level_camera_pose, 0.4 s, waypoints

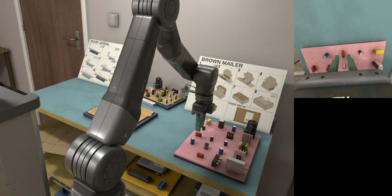R 237 503 855, 0 100 0, 54 0 84, 26. Base. Camera 568, 1 41 91, 100 -3 0
R559626464500600500554500584026 B500500500

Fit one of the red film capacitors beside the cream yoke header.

R559634464
